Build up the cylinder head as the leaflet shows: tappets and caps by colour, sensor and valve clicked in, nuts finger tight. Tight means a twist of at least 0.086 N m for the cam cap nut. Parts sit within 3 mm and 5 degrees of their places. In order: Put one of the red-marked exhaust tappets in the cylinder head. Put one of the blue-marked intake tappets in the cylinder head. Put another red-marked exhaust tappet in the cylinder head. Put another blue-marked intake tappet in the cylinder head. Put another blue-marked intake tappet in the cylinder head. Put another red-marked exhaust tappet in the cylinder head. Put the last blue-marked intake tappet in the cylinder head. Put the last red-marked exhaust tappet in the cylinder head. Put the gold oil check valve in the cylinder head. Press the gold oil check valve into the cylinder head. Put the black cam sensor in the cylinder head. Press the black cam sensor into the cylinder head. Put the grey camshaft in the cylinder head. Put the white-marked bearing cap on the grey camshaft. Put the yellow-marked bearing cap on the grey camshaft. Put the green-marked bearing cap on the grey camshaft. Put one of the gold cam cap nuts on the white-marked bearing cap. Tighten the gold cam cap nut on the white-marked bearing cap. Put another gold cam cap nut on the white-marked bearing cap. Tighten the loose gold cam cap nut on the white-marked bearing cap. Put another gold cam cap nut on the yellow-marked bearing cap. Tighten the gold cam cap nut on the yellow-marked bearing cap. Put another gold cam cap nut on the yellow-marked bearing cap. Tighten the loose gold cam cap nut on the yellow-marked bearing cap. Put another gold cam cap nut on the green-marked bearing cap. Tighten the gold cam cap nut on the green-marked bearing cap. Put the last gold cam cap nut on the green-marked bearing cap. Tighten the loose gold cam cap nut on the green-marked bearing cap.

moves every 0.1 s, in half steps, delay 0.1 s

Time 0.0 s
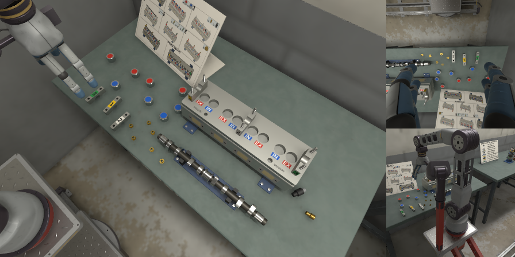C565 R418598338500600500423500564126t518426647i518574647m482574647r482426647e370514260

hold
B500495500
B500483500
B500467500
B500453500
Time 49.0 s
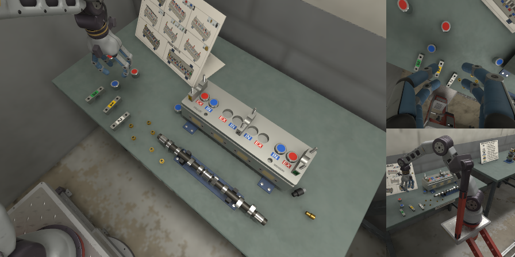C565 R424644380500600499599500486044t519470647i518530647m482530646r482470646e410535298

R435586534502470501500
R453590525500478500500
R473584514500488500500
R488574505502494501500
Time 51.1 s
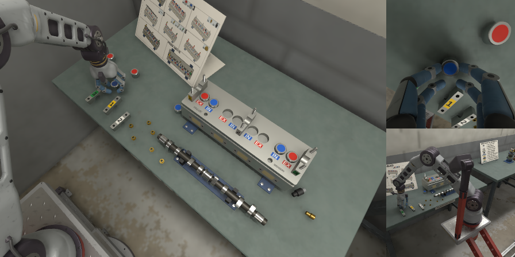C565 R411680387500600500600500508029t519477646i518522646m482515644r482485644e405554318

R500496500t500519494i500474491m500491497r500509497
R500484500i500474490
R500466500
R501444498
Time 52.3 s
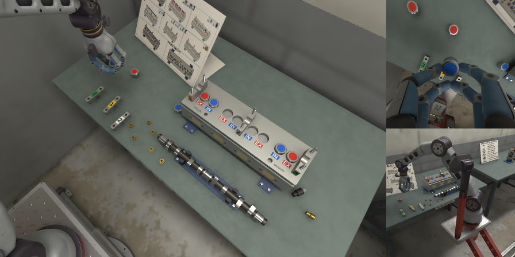C565 R424642381500600501598500481028t519478647i518522646m482506641r482494641e409536299

R596448460500554500500
R598458457500556500500
R598464457498558499500
R601472457498560499500
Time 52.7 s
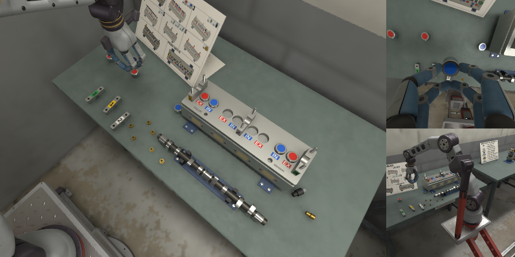C565 R444631372499600500583501444028t519478647i518522646m482506641r482494641e417531290

R601476457498560499500
R603482455500560500500
R603488455500558500500
R604492457498558499500
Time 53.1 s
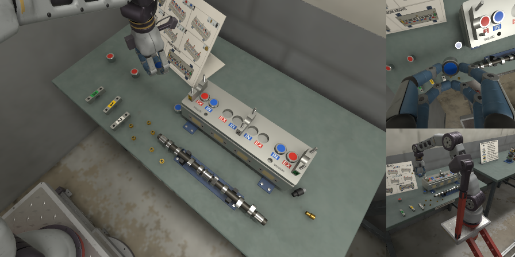C565 R465626363499600500551500414028t519478647i518522646m482506641r482494641e424531286

R603496455498560499500
R603502455498560499500
R603508455500560497500
R603514458500560497500
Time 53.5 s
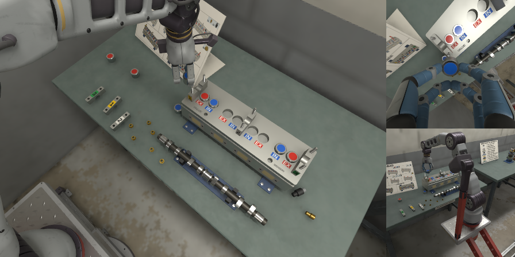C565 R487625354499600500509500400028t519478647i518522646m482506641r482494641e434533283

R603518455500560500500
R601528457500558500500
R596538457500554500500
R582552464498548499500
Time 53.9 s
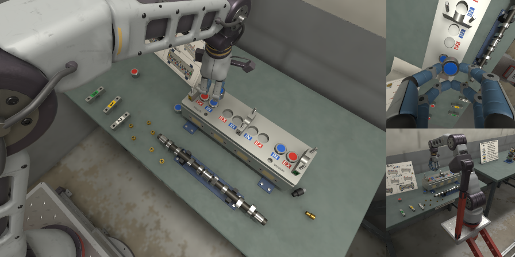C565 R509629345499600500466500406028t519478647i518522646m482506641r482494641e446538282

R568562471498540499500
R544566482500526497500
R523564491501514498500
R508550496
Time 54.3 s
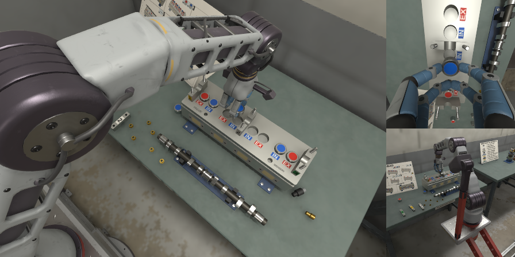C565 R524641339499600500440499420028t519478647i518522646m482506641r482494641e456546283

R504536498
R500516500
hold
hold
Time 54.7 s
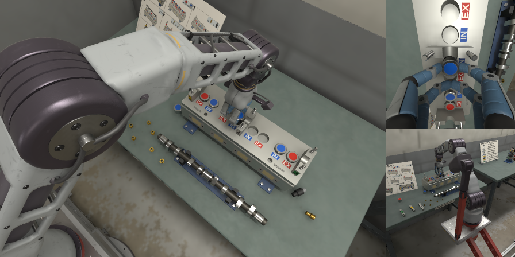C565 R525649339499600500439500421028t519478647i518522646m482506641r482494641e459548285

R499506502
R499510502
R500512500
R500508500
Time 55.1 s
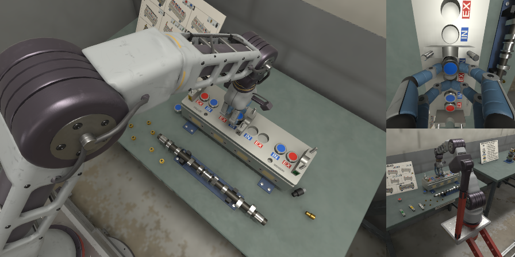C565 R525650339500600500439500421028t519478647i518522646m482506641r482494641e459549285

R500508500
R500508500
R500508500
R500512500
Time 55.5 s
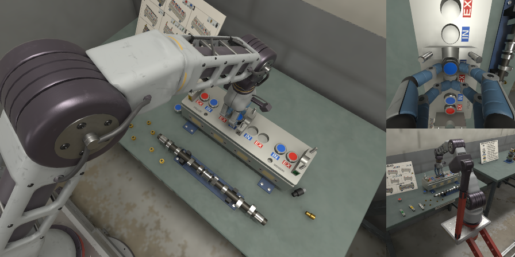C565 R525652339500600500439500421028t519478647i518522646m482506641r482494641e459549285

R500510500
R500510500
R500506500
hold
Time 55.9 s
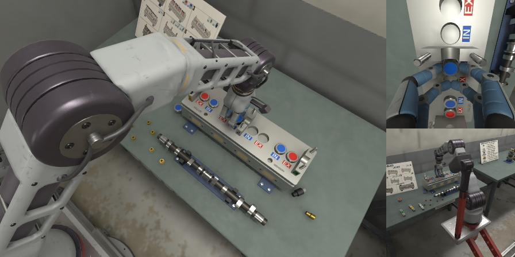C565 R525654339500600500439500421028t519478647i518522646m482506641r482494641e460550286

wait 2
Rt500514495i500480494m500495498r500505498
Rt500505498i500493498m500498499r500502499
Rt500499500i500501500m500501500r500499500
R500502500
Ri500501500m500501500r500499500
Rt500499500i500501500m500501500r500499500
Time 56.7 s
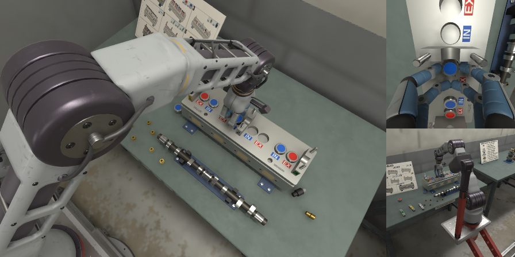C565 R525654339500600500439500421031t519476647i518524646m482507641r482493641e460550286

Rt500497500i500503500m500503500r500497500
Rt500493500i500507500m500511502r500489502
Rt500489500i500512500m500519504r500481504
Rt500489500i500513500m500518504r500482504
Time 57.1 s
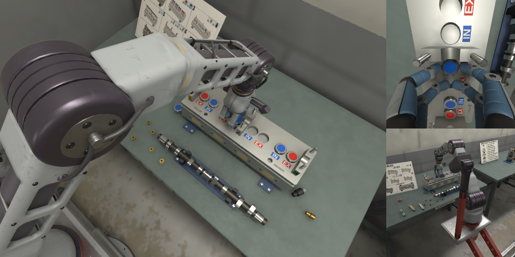C565 R525654339500600500439500421036t519473647i518526646m482511642r482489642e460550286

Rt500491500i500511501m500513503r500487503
Rt500499500i500508500m500507501r500493501
Rt500504500m500504501r500496501
Rt500506500i500503500
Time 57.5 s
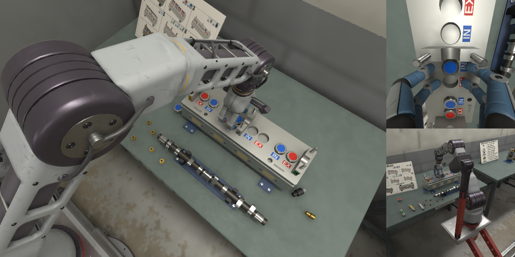C565 R525654339500600500439500421059t519462647i518537646m482530646r482471646e460550286

Ri500500501r500497501
Ri500495500m500502500
Ri500493500r500497500
R500500500i500492500r500497500
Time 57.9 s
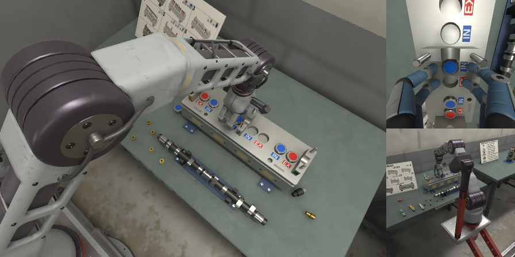C565 R525654339500600500439500421055t519468647i518540647m482531647r482469647e460550286

R500486500i500494500
R499468502t500502500i500498500m500499500r500501500
R491444508500498500500i500497500m500498500r500503500
R479430516500496500500t500503500i500496500m500496500r500504500
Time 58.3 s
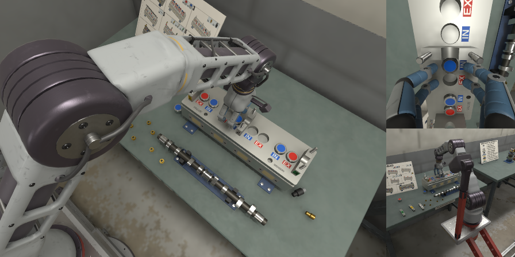C565 R525651339500600500439500421047t519468647i518532646m482532646r482467647e459549285

R456426531500490500500t500508498i500487498m500488498r500512498
R434434544500486500500t500501500i500499500m500499500r500502500
R414446559500480500500t500498500r500498500
R402458567500478500500t500496501m500506501
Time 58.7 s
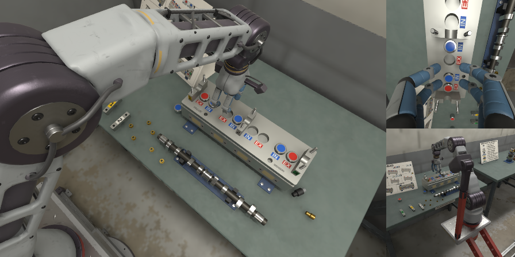C565 R516637345500600500444500417034t519474646i518524646m482524646r482475646e451543285

R396470572500476500500
R394480570500476500500
R393488572499476502500i500501500
R393494575499476502500
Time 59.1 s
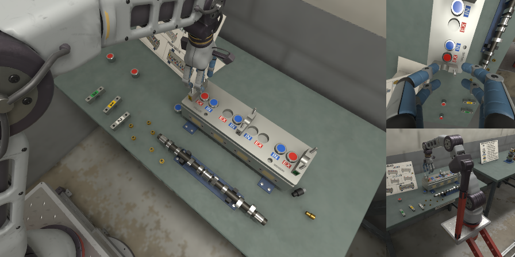C565 R495630359501600500459500409042t519470647i518529646m482530646r482471646e439538289

R394500573502476501500
R393506572502478501500
R394512573500478500500
R394520573500476500500
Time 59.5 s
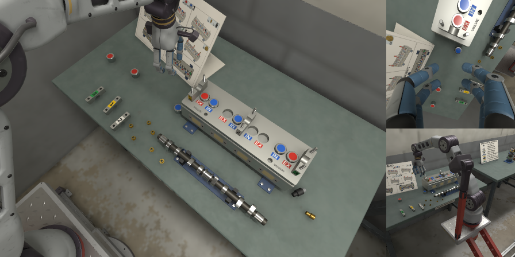C565 R472629374500600500475500403043t519470647i518530646m482530646r482471646e430538295

R396526572502476501500
R397532570502476501500
R401544568499478502500
R402552567500478500500
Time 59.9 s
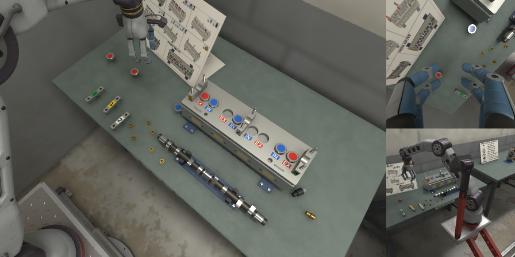C565 R450635389500600500492500400043t519470647i518530646m482530646r482471646e421543305

R412568562502480501500
R421580554502482501500
R441596542502486501500
R457600529502490501500
